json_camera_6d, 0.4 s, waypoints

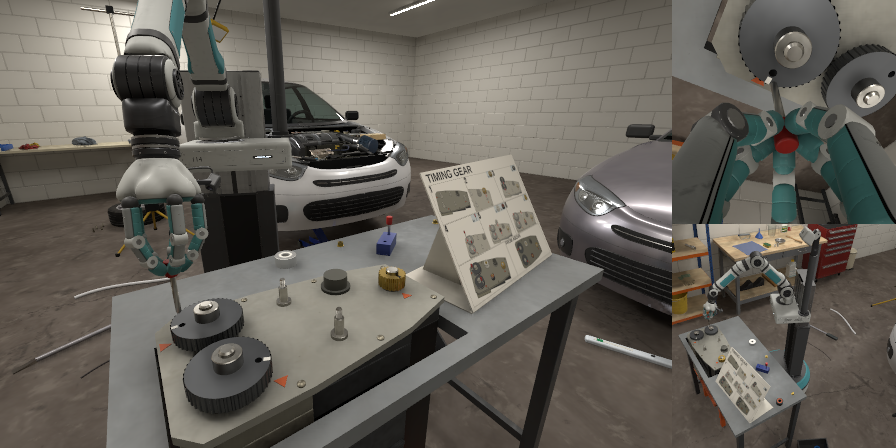R -242 57 464, 6 99 10, 18 8 -98, 13, tips 0 -14 147, 14 -5 147, 9 12 147, -8 11 147, -12 -4 146. Base. Camera 385, -2 -94 -33
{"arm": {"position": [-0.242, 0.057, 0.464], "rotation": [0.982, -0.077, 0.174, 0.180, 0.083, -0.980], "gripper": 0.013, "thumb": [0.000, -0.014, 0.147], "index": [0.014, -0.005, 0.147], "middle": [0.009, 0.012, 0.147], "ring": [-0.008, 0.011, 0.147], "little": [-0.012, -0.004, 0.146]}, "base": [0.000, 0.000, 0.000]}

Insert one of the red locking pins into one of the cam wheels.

{"arm": {"position": [-0.242, 0.080, 0.472], "rotation": [0.982, -0.087, 0.170, 0.177, 0.076, -0.981], "gripper": 0.000, "thumb": [0.001, 0.001, 0.138], "index": [-0.008, 0.002, 0.133], "middle": [-0.003, -0.007, 0.133], "ring": [0.007, -0.005, 0.133], "little": [0.006, 0.002, 0.133]}, "base": [0.000, 0.000, 0.000]}
